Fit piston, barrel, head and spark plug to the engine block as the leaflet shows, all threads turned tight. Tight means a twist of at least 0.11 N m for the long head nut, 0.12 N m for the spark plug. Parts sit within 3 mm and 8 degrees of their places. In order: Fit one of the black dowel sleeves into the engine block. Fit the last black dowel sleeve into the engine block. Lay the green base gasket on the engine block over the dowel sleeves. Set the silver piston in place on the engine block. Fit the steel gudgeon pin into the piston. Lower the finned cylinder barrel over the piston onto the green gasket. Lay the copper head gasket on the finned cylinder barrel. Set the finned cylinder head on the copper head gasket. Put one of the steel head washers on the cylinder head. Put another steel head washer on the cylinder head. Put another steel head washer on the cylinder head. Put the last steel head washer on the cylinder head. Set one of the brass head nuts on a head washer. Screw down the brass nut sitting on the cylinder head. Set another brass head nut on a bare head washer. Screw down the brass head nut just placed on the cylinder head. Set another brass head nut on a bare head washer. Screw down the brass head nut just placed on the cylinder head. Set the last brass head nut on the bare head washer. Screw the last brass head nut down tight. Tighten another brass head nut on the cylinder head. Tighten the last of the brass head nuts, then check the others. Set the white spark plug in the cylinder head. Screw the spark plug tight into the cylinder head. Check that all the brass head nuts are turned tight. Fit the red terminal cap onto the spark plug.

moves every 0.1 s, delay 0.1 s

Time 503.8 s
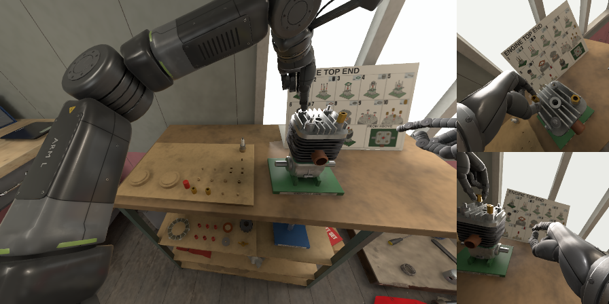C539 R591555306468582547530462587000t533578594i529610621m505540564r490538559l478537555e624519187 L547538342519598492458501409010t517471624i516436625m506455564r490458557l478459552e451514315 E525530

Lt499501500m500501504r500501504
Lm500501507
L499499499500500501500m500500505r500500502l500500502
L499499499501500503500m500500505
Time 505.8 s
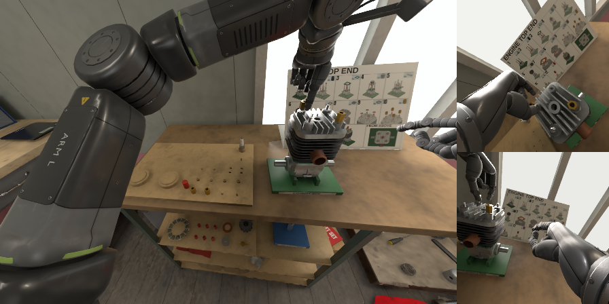C539 R591555306468582547530462587000t533578594i529610621m505540564r490538559l478537555e623519187 L548539344500600500458500409013t519473625i515434625m506457574r490460566l479461560e462509311 E525530

L477500487t493496499
L506499476t498498500
L528499479e526493492
L531499496
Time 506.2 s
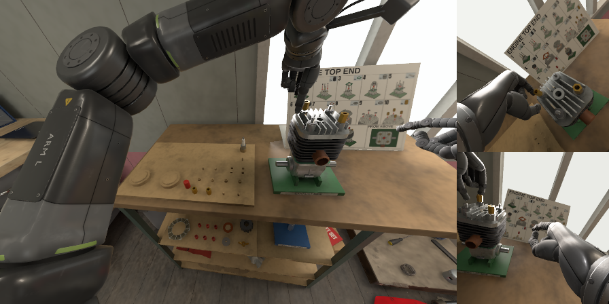C539 R592555306468583547530462587000t533578594i529610621m505540564r490538559l478537555e625519187 L545539340500600500459500409013t515472624i515432626m506457574r490460566l479461560e456509312 E525530

L520499512
L491499523
L469499520
L466498502
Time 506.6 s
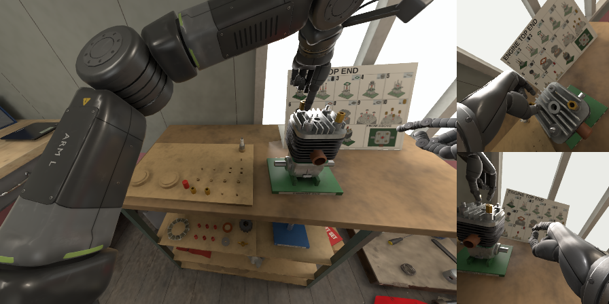C539 R591555306468582547530462587000t533578594i529610621m505540564r490538559l478537555e623519187 L547539345500600500458500409015t520476625i515434625m506457574r490460566l479461560e459510312 E525530

L478499487t494496499e480496500
L506499476t498498499e505493495
L528499479e526495493
L531499496t501500500e531500495
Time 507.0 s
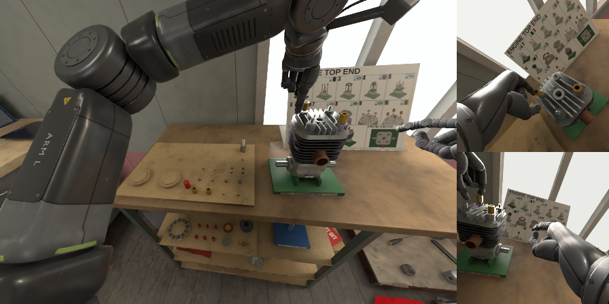C539 R592555306468583547530462587000t533578594i529610621m505540564r490538559l478537555e625519187 L545539340500600500459500409012t514472624i515432626m506457574r490460566l479461560e456508312 E525530

L519499512e521503498
L491499523e496505504
L469499520e475505507
L466499502e470501505
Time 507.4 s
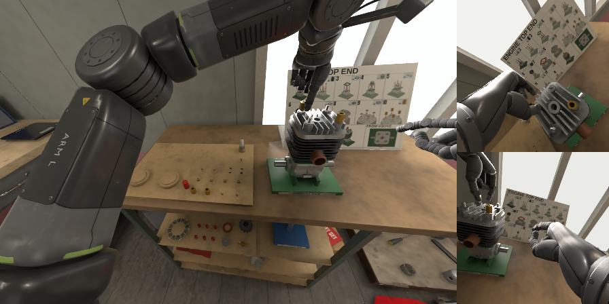C539 R591555306468582547530462587000t533578594i529610621m505540564r490538559l478537555e623519187 L547539345500600500458500409015t520476625i515434625m506457574r490460566l479461560e459509312 E525530

L477499487t494496499
L507498476
L528498479
L531500496
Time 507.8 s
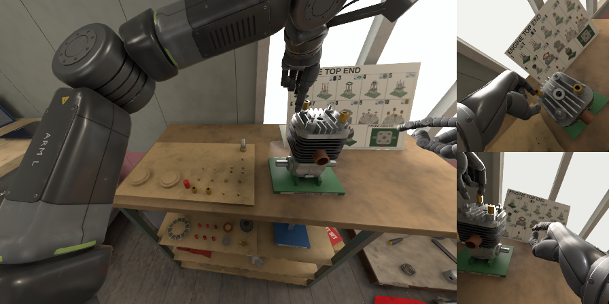C539 R591555305468582547530462587000t533578594i529610621m505540564r490538559l478537555e624519187 L547538339500600500459501409014t515472624i514430626m506457574r490460566l479461560e459508311 E525530

L518500512
L491499523e496503503
L469499520
L466498502
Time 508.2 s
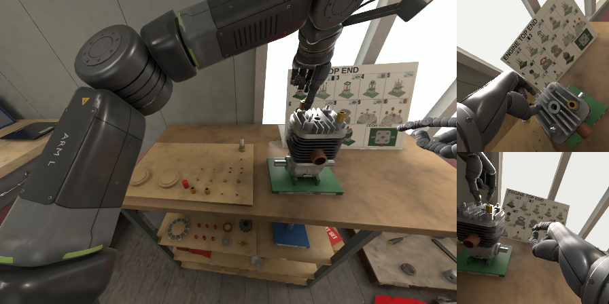C539 R591555306468582547530462587000t533578594i529610621m505540564r490538559l478537555e623519187 L547539345500600500458500409015t520476625i515434625m506457574r490460566l479461560e459509312 E525530

L477499487
L507499476
L528499479
L531499496
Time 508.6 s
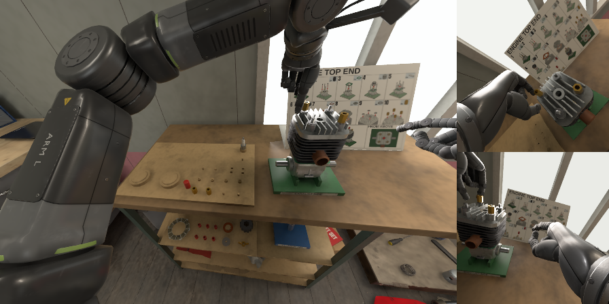C539 R592555306468582547530462587000t533578594i529610621m505540564r490538559l478537555e625519187 L547539339500600500459500409014t514472624i514430626m506457574r490460566l479461560e459508311 E525530

L519499512e521502497
L491499523e496503503
L469499520e475504507
L466499503e469501505
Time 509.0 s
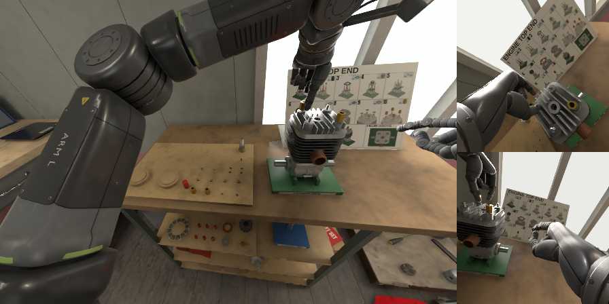C539 R591555306468582547530462587000t533578594i529610621m505540564r490538559l478537555e623519187 L547539345500600500458500409015t519476625i515434625m506457574r490460566l479461560e459509312 E525530

L477499487
L507499476
L528498478
L531500496
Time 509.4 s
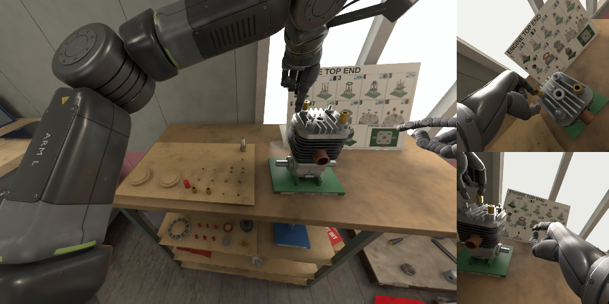C539 R591555305468583547530462587000t533578594i529610621m505540564r490538559l478537555e625519187 L545538339500600501459501409013t514472624i515432626m506457574r490460566l479461560e456508311 E525530

L519500512
L490499523
L469499520e475502506
L466498503
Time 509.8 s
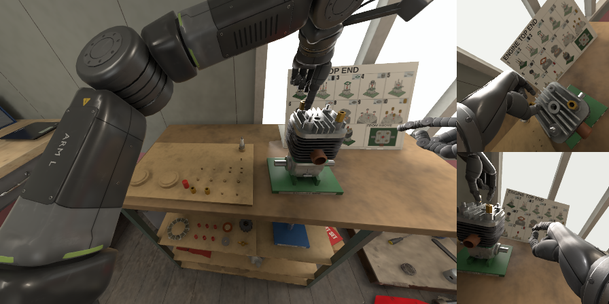C539 R591555306468582547530462587000t533578594i529610621m505540564r490538559l478537555e623519187 L547539344500600500458500409015t519476625i515434625m506457574r490460566l479461560e459509312 E525530

L478498487
L507499476
L528499479
L531500496
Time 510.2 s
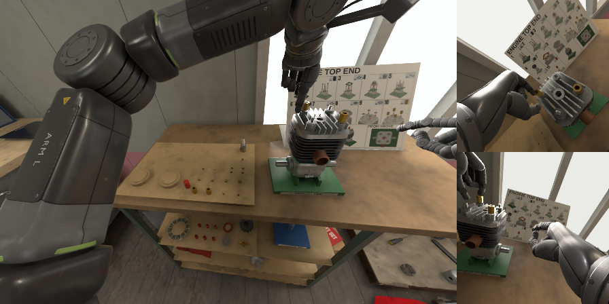C539 R591555306468582547530462587000t533578594i529610621m505540564r490538559l478537555e625519187 L545539340500600500459500409013t514472624i515432626m506457574r490460566l479461560e456508311 E525530

L519500512
L491498523e496503503
L469498520e475502506
L466498502e469499504
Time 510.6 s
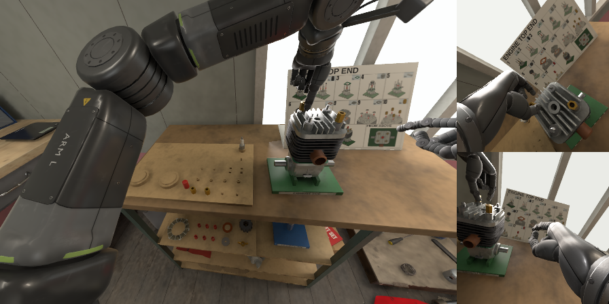C539 R591555306468582547530462587000t533578594i529610621m505540564r490538559l478537555e623519187 L549539344500600500458500409013t519473625i515434625m506457574r490460566l479461560e462509311 E525530

L477500487
L506499476
L527498477
L526499485
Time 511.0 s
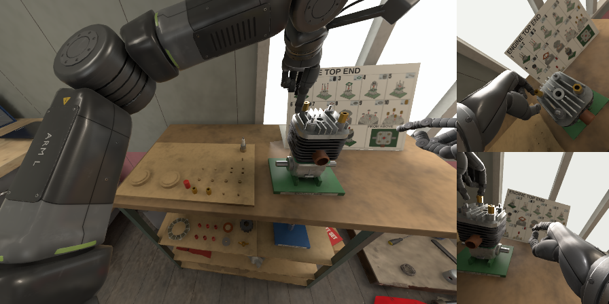C539 R592555306468583547530462587000t533578594i529610621m505540564r490538559l478537555e625519187 L545539339500600500459500409013t514472624i515432626m506457574r490460566l479461560e456508311 E525530

hold
Li500502500
hold
hold
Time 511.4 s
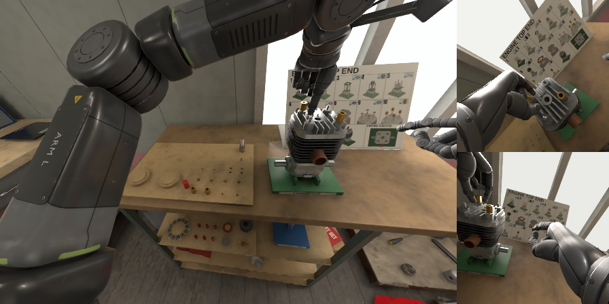C539 R591555306468582547530462587000t533578594i529610621m505540564r490538559l478537555e624519187 L550539337500600500459500409011t515472624i515434625m506457574r490460566l479461560e461508310 E525530

hold
hold
L501499499
hold
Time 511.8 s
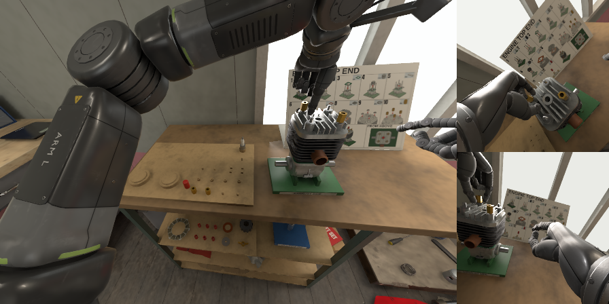C539 R591555306468582547530462587000t533578594i529610621m505540564r490538559l478537555e624519187 L550539337500600500458500409011t515472624i515434626m506457574r490460566l479461560e461508310 E525530

hold
hold
L503499511
L505499521
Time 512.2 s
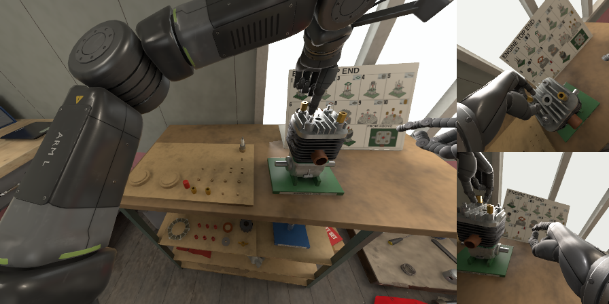C539 R591555306468582547530462587000t533578594i529610621m505540564r490538559l478537555e624519187 L550539337500600500458500409011t515472624i515434626m506457574r490460566l479461560e462508310 E525530

L490500525e495503503
L472499519
L467498501
L476499487
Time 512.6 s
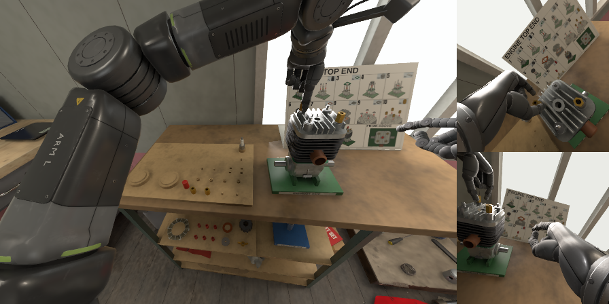C539 R591555306468582547530462587000t533578594i529610621m505540564r490538559l478537555e623519187 L544539345500600500459500409014t516474625i515434626m506457574r490460566l479461560e456509312 E525530

L505499477
L527498479
L531499496
L519499512
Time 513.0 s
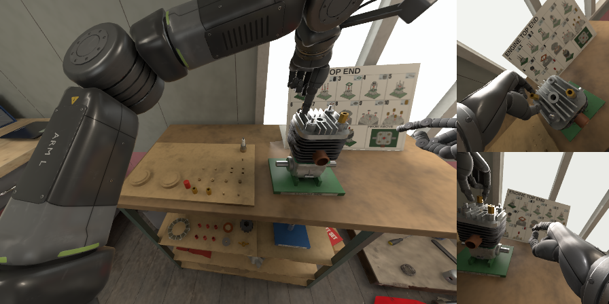C539 R591555306468582547530462587000t533578594i529610621m505540564r490538559l478537555e624519187 L551539339500600500458500409012t514472624i515433626m506457574r490460566l479461560e462508310 E525530

L491499523e496503503
L469499520
L466498502
L477499487
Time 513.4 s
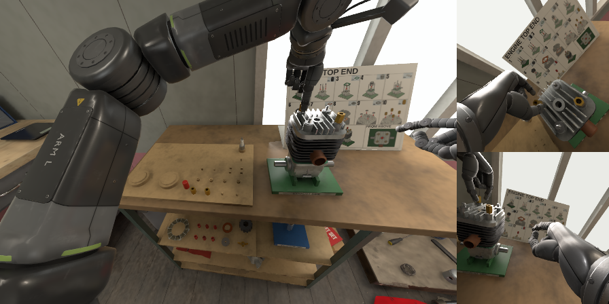C539 R591555306468582547530462587000t533578594i529610621m505540564r490538559l478537555e624519188 L544539345500600500459500409013t516474625i515434626m506457574r490460566l479461560e456510313 E525530

L506499476
L528499479
L531499496e531499494
L520500512e521501496
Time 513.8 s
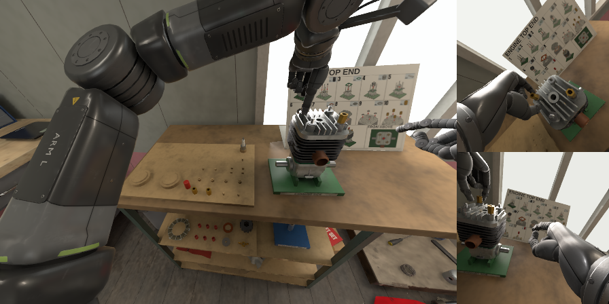C539 R592555306468582547530462587000t533578594i529610621m505540564r490538559l478537555e624519187 L549539338500600500458500409013t514472624i515432626m506457574r490460566l479461560e459508311 E525530

L491499523
L469498519
L466498502
L477499487
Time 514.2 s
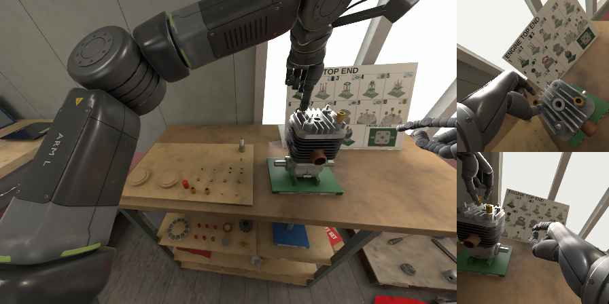C539 R591555306468582547530462587000t533578594i529610621m505540564r490538559l478537555e624519187 L544539345500600500459500409013t516474624i515434626m506457574r490460566l479461560e456509312 E525530

L506500477
L528499479
L531499497
L519499512e521502497
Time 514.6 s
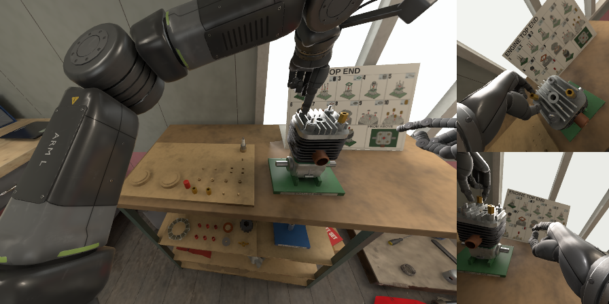C539 R592555306468582547530462587000t533578594i529610621m505540564r490538559l478537555e624519187 L549539338500600500458500409013t514472624i515432626m506457574r490460566l479461560e459508311 E525530

L491499523e495504503
L469499519e475502506
L466499502
L477499487
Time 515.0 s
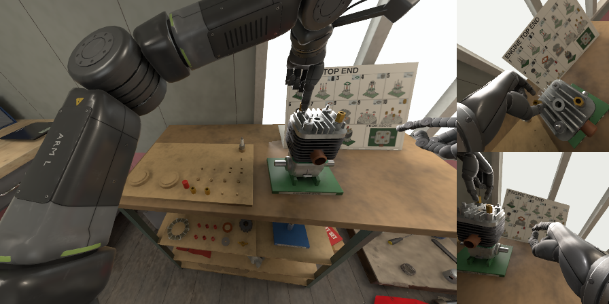C539 R591555306468582547530462587000t533578594i529610621m505540564r490538559l478537555e624519187 L544539345500600500459500409013t516474624i515434626m506457574r490460566l479461560e456509312 E525530

L506499476
L528498479
L531499497
L519500512
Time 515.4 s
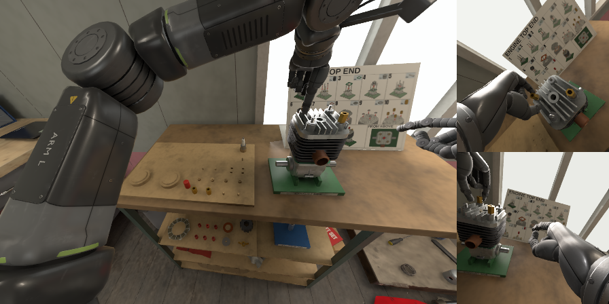C539 R592555306468582547530462587000t533578594i529610621m505540564r490538559l478537555e624519187 L549539338500600500458500409013t514472624i515432626m506457574r490460566l479461560e459508311 E525530

L491499523e497503503
L469499520
L466498502
L477499487
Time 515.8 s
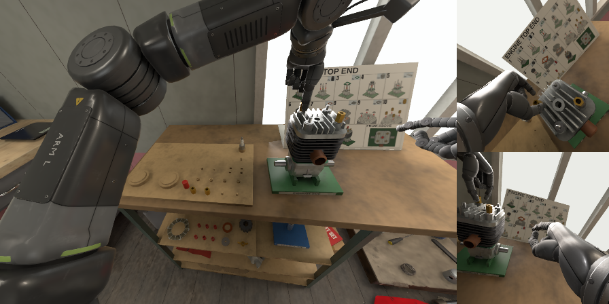C539 R591555306468582547530462587000t533578594i529610621m505540564r490538559l478537555e623519187 L545539345500600500458500409015t519476625i515434626m506457574r490460566l479461560e459509312 E525530

L506499477
L528499480
L531499496
L518499512e520502497
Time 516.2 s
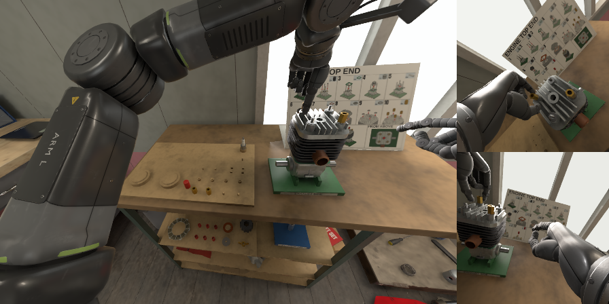C539 R592555306468582547530462587000t533578594i529610621m505540564r490538559l478537555e624519187 L549539338500600500458500409012t515472624i515432626m506457574r490460566l479461560e459508311 E525530

L491499523e495504503
L469499520e475502506
L466498502
L478499487
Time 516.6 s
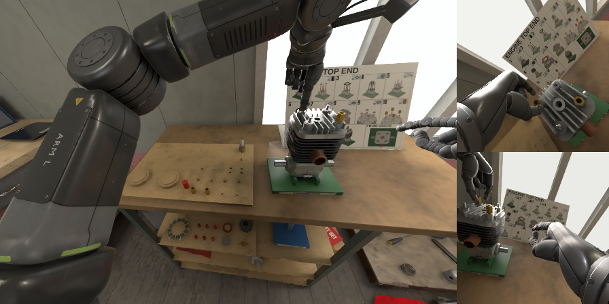C539 R591555306468582547530462587000t533578594i529610621m505540564r490538559l478537555e623519187 L545539345500600500459500409015t517475625i515434626m506457574r490460566l479461560e459509312 E525530

L507499476
L528499479
L531499496
L518499512
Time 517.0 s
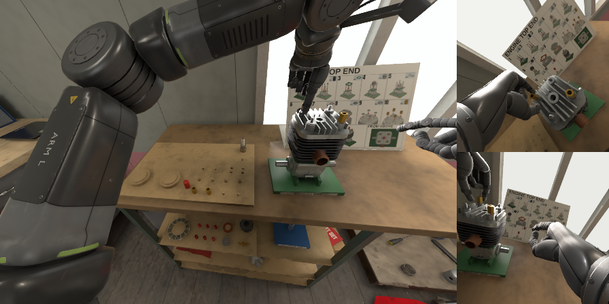C539 R591555306468582547530462587000t533578594i529610621m505540564r490538559l478537555e624519187 L549539338500600500458500409012t514472624i515432626m506457574r490460566l479461560e459508311 E525530

L490498523
L470499520e477502506
L474499506
L489499494
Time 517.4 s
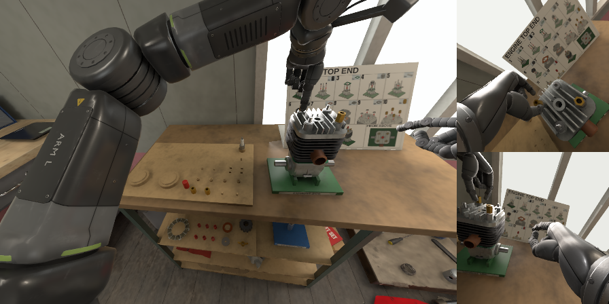C539 R591555306468582547530462587000t533578594i529610621m505540564r490538559l478537555e624519187 L545539346500600500459500409013t515474624i515434626m506457574r490460566l479461560e457509312 E525530

L505500487
L509499490
L505498495
hold
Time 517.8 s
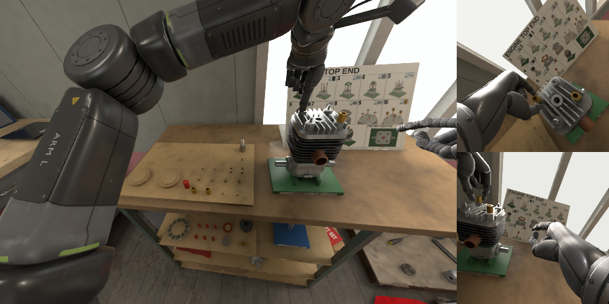C539 R591555306468582547530462587000t533578594i529610621m505540564r490538559l478537555e624519187 L547539342500600500458500409011t515472624i515434626m506457574r490460566l479461560e459509311 E525530

hold
hold
hold
hold
L498488499500501500500t501503500i500497500
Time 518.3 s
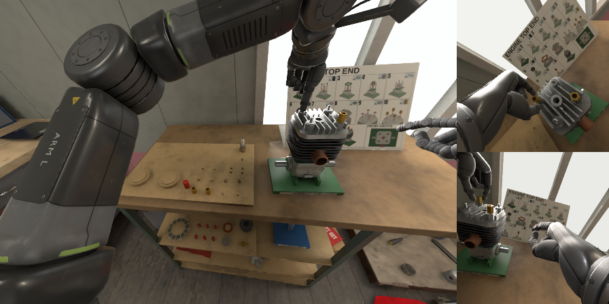C539 R591555306468582547530462587000t533578594i529610621m505540564r490538559l478537555e624519187 L547539342500600500458500409011t515472624i515434626m506457574r490460566l479461560e459508311 E525530

L494477498500502500500
L480474494500507500500
L465480490500512500500t500501500
L454490488500517500500e449505505
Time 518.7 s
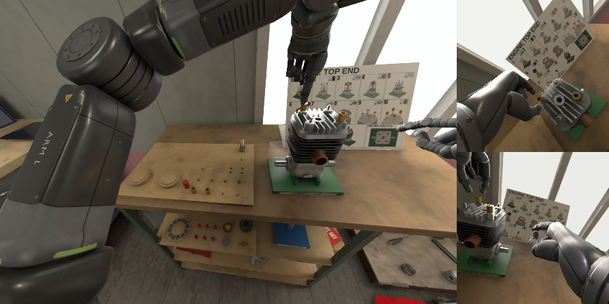C539 R591555306468582547530462587000t533578594i529610621m505540564r490538559l478537555e624519187 L542531340500600500453500412016t515475624i515431626m506457574r490460566l479461560e452507311 E525530

L451499487500520500500e445511505
L456514488500521500500e447520506
L462525489499522500500
L465533490499522500500
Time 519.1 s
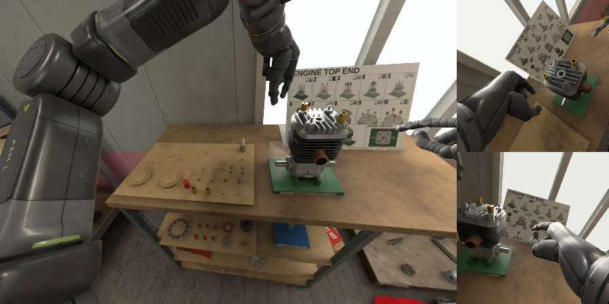C539 R591555306468582547530462587000t533578594i529610621m505540564r490538559l478537555e624519187 L527532336500600501433501425016t515475624i515431626m506457574r490460566l479461560e436511312 E525530

L465535490499522500500
L465536490500522500500
L465535490500522500500
L465535490500522500500e462530491
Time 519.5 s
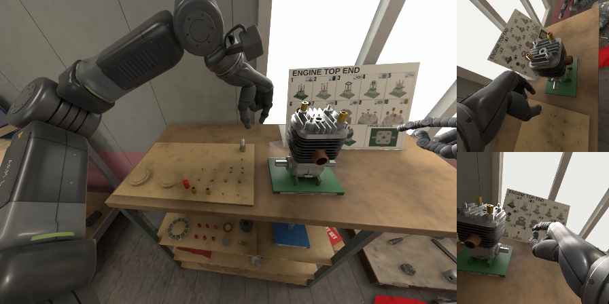C539 R591555306468582547530462587000t533578594i529610621m505540564r490538559l478537555e624519187 L513546332500600501414501449016t515475624i515431626m506457574r490460566l479461560e418524314 E525530

L466535490499522500500
L466535490499522500500
L466535490500523500500
L466535490500523501500
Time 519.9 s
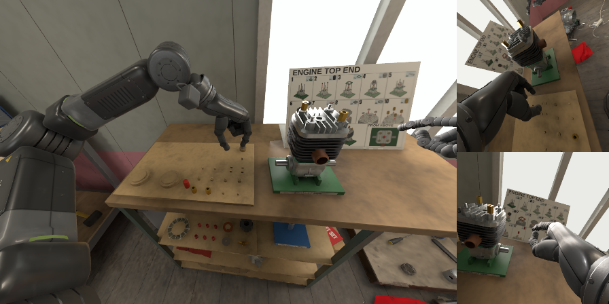C539 R591555305468582547530462587000t533578594i529610621m505540564r490538559l478537555e624519187 L498562328501600500402501481016t515475624i515431626m506457574r490460566l479461560e400539308 E525530

L467535490500522501500
L469533491500520500500
L471529491500519500500
L478522493500515500500
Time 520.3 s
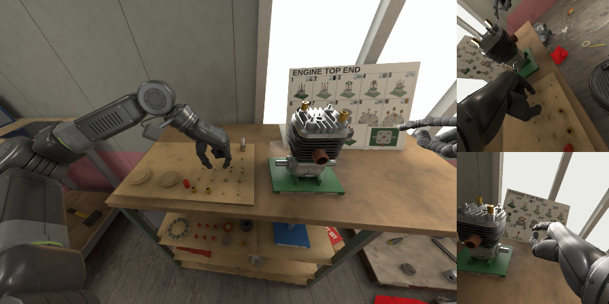C539 R591555305468582547530462587000t533578594i529610621m505540564r490538559l478537555e624519187 L485576324500600500401500510016t515475624i515431626m506457574r490460566l479461560e391547301 E525530

L484516495500511500500
L492508497
L497502498500502501500
hold
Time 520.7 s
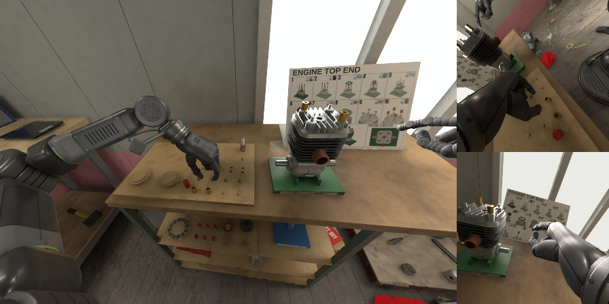C539 R591555306468582547530462587000t533578594i529610621m505540564r490538559l478537555e624519187 L479582323501600500403501523016t515475624i515431626m506457574r490460566l479461560e389549298 E525530

hold
hold
L499505494500497500500
L498512488500494500500
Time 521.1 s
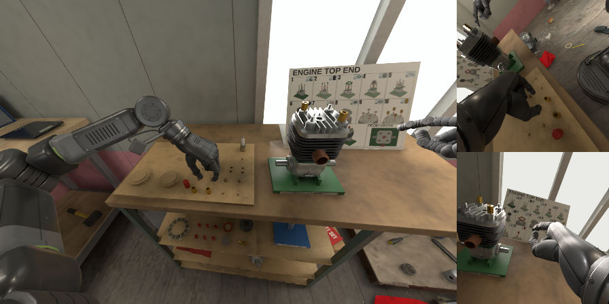C539 R591555306468582547530462587000t533578594i529610621m505540564r490538559l478537555e624519187 L479582323500600500403500523016t515475624i515431626m506457574r490460566l479461560e389549299 E525530

L497516487500495500500e489501488
L498516491500497499500
L499516496
L499515498500499500500
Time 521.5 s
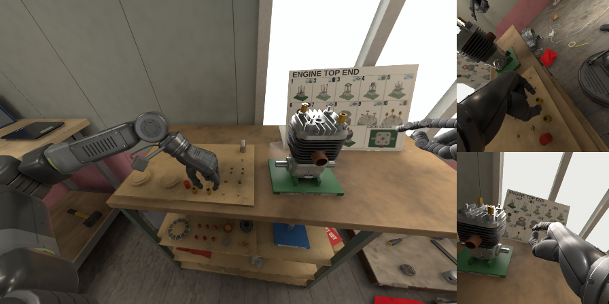C539 R592555306468582547530462587000t533578594i529610621m505540564r490538559l478537555e625519188 L479590319500600500402500517016t515475624i515431626m506457574r490460566l479461560e386551295 E525530

L500508500
hold
L500499499
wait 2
Lt500496500i500506500
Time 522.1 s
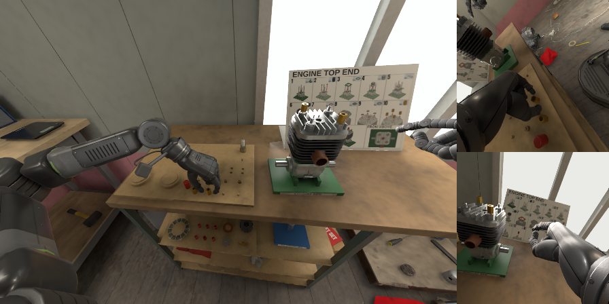C539 R592555306468582547530462587000t533578594i529610621m505540564r490538559l478537555e624519188 L479593319500600500401500517016t515475624i515431626m506457574r490460566l479461560e385551295 E525530

hold
Lt500496500i500506500
Lt499496500i500506500
Lt500497500i501506500
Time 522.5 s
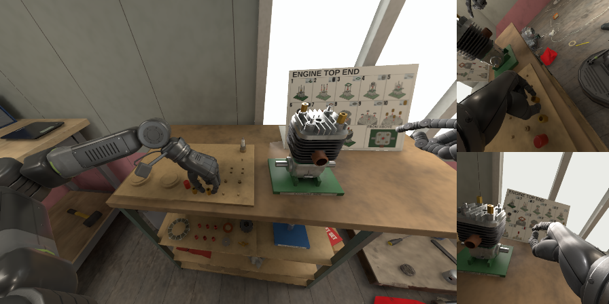C539 R592555306468582547530462587000t533578594i529610621m505540564r490538559l478537555e624519187 L479593319500600500401500517008t515471624i515438626m506457574r490460566l479461560e385551295 E525530

Lt500497500i501507500
Lt500496500i500502499
Lt500496500i500501499
Lt500498499i501507498
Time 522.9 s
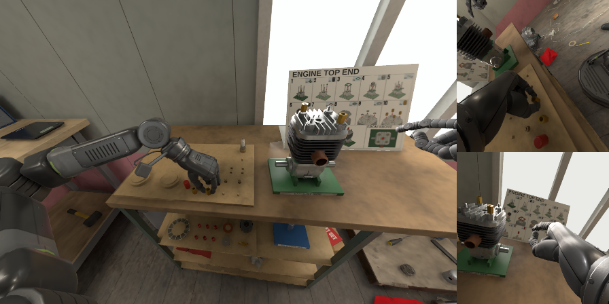C539 R592555306468582547530462587000t533578594i529610621m505540564r490538559l478537555e624519188 L479593319500600500401500517003t515467625i516441626m506457574r490460566l479461560e385551295 E525530

Lt501493498i502513497m500500498r500500498l500500498
Lt501488496i503518494m500500497r500500497l500500497
Lt501487496i503518494m500500497r500500497l501500497
Lm500500497r500500497l501499497
